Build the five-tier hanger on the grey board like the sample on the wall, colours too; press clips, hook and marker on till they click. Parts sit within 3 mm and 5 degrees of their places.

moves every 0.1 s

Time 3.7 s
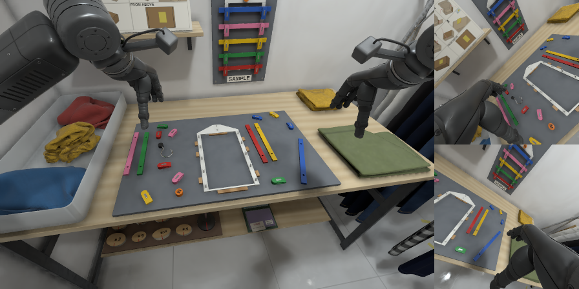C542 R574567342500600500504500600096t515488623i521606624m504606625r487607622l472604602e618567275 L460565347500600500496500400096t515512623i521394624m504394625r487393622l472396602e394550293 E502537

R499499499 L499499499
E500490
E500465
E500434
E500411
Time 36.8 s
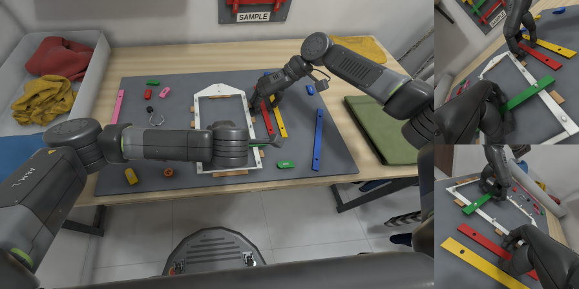C559 R540627357500600501401500489020t515529624i524565625m506564625r490540566l478539560e602571297 L507629321500600504509504400010t517471606i518437608m506455563r490458556l478458551e430588296 E495554

Rm500496500 L500492500t500504500m500501505r500501504
Rt500504500i500496500m500496500 L498485500500501500500t500502500m500502507l500501504
Rt500505500i500496500m501500500 L492478502500504500500m500501507r500501507l501501503
Rt499500500m500501500 L483475504500508500500m500500506l501502506e477482503
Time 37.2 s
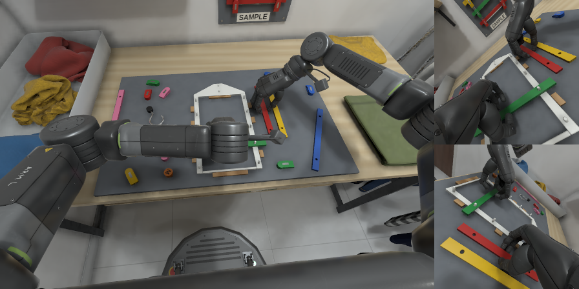C559 R540627357500600501401500489016t515530625i524561625m506561625r490540566l478539560e602571297 L507625321500600503508503400015t517475607i517432608m506457569r490459560l478459553e429586297 E495554

Rt500502499i500501500m500499499 L467473510500515500500r500500504l501501504
Rt500506498i499499499m500496499r500500498l501501498 L453475514499523500500r500500502l500501504
Rr500500497 L440483518499528500500m500500501l500500502
R500500498t500506499m500498500l501500497 L435492520499531500500m500500501r500500501
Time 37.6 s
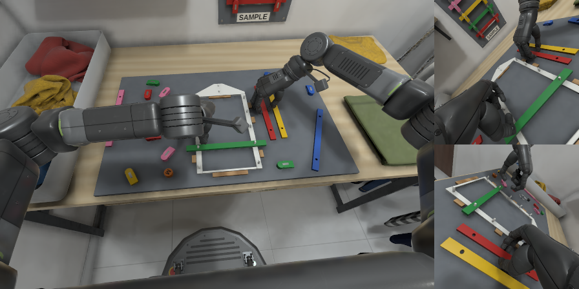C559 R540627357500600501401500489015t516530624i523560625m507560625r490540565l479539558e602571297 L489615327500600502478502402015t517474607i517432608m506456573r490460565l479461559e405577292 E495554

R500494499i500499500r500500497l500500497 L433498520499533500500e428477454
R500487499499499501500r500500497 L435499520499533500500e442476455
R500477499m500497499l500501498 L438499519500531499500e457479460
R500472498500500501500r500501498 L441498519500529499500e470485468
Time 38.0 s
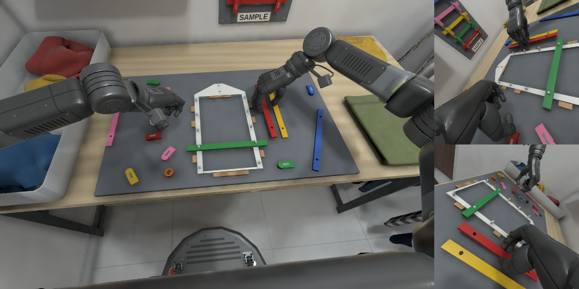C559 R540622357500600500401500488015t515531624i523561625m506561626r490540561l479540555e603570297 L464615335501600501438501421015t517474607i517432608m506456574r490460566l479461559e381568274 E495554

R497473494500505500500 L442499518500528500500
R493480487500511500500 L443498518500528501500
R488489478500519499500 L442499518500530501500
R483495469500526500500 L441499518500531500500
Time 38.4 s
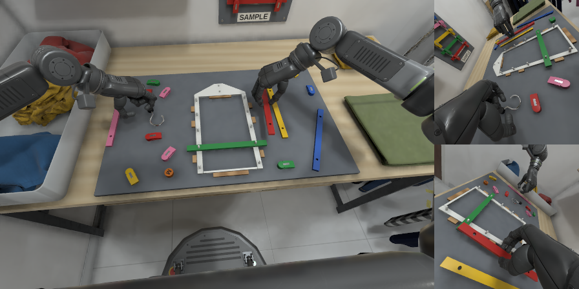C559 R538614353500600500400500502015t515531624i523561625m507560626r490541560l479540555e608566294 L440615343500600500413500450015t517474607i517431608m506456574r490460566l479461559e376566268 E495554

R479499463500531500500e524491478 L444499517500530500500
R478499461500533500500e519490482 L448499516500527501500
R477499461500533501500e513492487 L460504512500522501500
R478499462499532501500 L473511508500515500500
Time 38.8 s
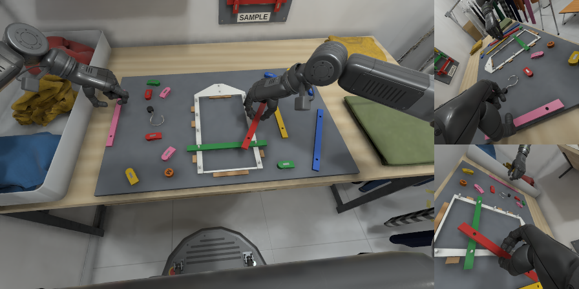C559 R529615338501600500410501544015t515531624i523561625m507560626r490541560l479540555e616563286 L419615349501600500401500485015t517474607i517431608m506456574r490460566l479461559e380567274 E495554

R478498462499532501500 L486510504501508500500
R477499461500533500500
R476499460500535500500 L499500499
R475498459500537500500 L500499499500500501500
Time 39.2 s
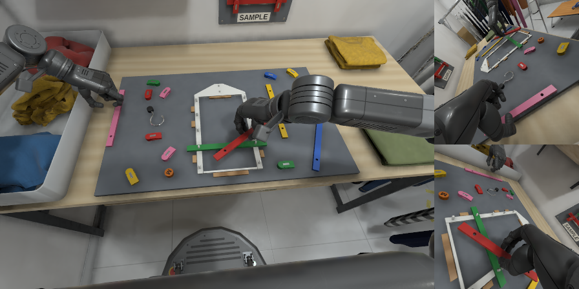C559 R521615324501600500434501575015t515531624i523561625m507560626r490541560l479540555e613566289 L416618351501600500400501492015t517474607i517431608m506456574r490460566l479461559e382568276 E495554

R475498459500538501500 L500500499
R476498461500536500500
R482501469500528500500e442520530
R488504479501519499500e456510521
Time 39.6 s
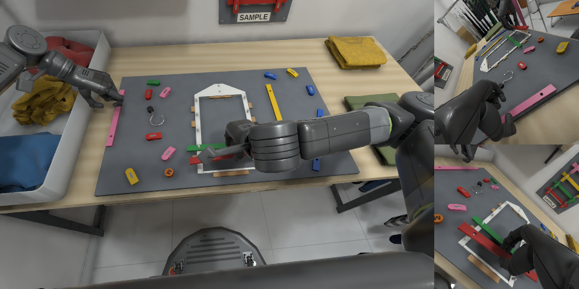C559 R511614307499600500482500598015t516531624i523561625m507560626r490541560l479540555e592576303 L416619351500600500400500492015t517474607i517431608m506456574r490460566l479461559e383568276 E495554

R495508489500510499500e476501511
R499509495e490497505
R501507499e499497502
hold
